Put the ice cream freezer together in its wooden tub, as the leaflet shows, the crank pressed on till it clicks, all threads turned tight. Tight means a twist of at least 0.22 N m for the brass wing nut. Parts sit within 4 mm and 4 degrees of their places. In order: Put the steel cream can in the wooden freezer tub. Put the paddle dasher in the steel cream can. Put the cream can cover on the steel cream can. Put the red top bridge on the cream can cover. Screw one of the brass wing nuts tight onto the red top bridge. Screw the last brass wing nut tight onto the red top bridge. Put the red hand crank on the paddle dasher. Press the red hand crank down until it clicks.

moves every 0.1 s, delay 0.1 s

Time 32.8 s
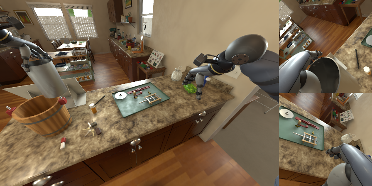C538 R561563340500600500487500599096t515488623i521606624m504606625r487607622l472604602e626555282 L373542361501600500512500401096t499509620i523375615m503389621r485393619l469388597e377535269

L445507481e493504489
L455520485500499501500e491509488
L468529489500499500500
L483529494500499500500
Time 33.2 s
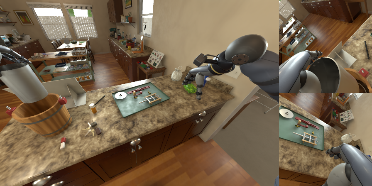C538 R561563340500600500487500599096t515488623i521606624m504606625r487607622l472604602e626555282 L350546353501600500514500401096t498509620i523375615m503389621r485393619l469388597e373537264

L495523497
L501512499
hold
hold
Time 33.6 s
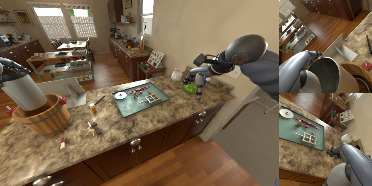C538 R561563340500600500487500599096t515488623i521606624m504606625r487607622l472604602e626555282 L346557352501600500515500401096t498509620i523375615m503389621r485393619l469388597e370543260

hold
hold
hold
hold
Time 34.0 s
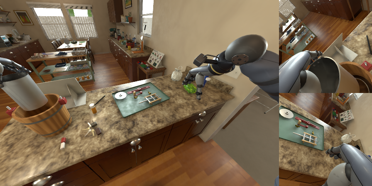C538 R561563340500600500487500599096t515488623i521606624m504606625r487607622l472604602e626555282 L346557352501600500515500401096t498509620i523375615m503389621r485393619l469388597e370543260

L502497500
hold
L501498499
hold
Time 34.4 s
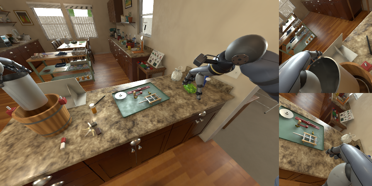C538 R561563340500600500487500599096t515488623i521606624m504606625r487607622l472604602e626555282 L346557352501600500515500401096t498509620i523375615m503389621r485393619l469388597e370543260

hold
L501510499501500501500
L502523498
L502534497502499500500
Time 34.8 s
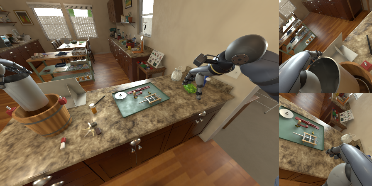C538 R561563340500600500487500599096t515488623i521606624m504606625r487607622l472604602e626555282 L346560352500600501515501401096t498509620i523375615m503389621r485393619l469388597e369544259

L502540498
L501545498501500500500
L501547499e495514486
L501548500e496512488
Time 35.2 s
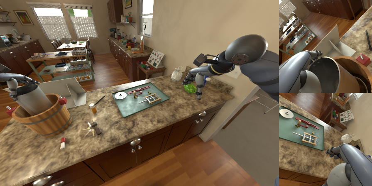C538 R561563340500600500487500599096t515488623i521606624m504606625r487607622l472604602e626555282 L347579351500600503515503401096t498509620i523375615m503389621r485393619l469388597e366552252

L501547500e498512492
L500541499
L500534499
L500524499
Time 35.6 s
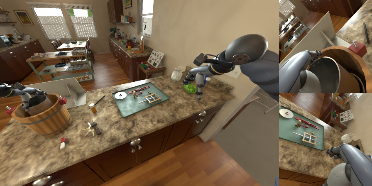C538 R561563340500600500487500599096t515488623i521606624m504606625r487607622l472604602e626555282 L346598351500600502515502401096t498509620i523375615m503389621r485393619l469388597e365557248

L501517499
L501512499
L501509500
L500505500
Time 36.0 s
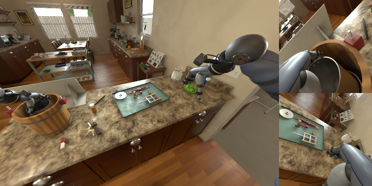C538 R561563340500600500487500599096t515488623i521606624m504606625r487607622l472604602e626555282 L347606351500600503515503401096t498509620i523375615m503389621r485393619l469388597e364560248

hold
hold
L500500499t499476503i500503502m500512501r501510502
L500500499500501500500t499492502i500501501m500504501r501504501
Lt500501499i500499499m500499499r500499500l500499499
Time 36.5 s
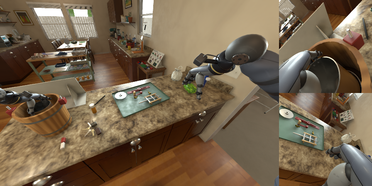C538 R561563340500600500487500599096t515488623i521606624m504606625r487607622l472604602e626555282 L346607351500600502515502401096t498509620i523377616m503389621r485392619l469388597e364560248

L500497500t500503499i500496497m500498499r500498500l500498498
L500487500501499500500t500503499i500494496m500497498r500497500l500496497
L500476500t501505498i500493494m500496497r500497500
L501471499t507511496i499494494m500492495r501489495l501493494
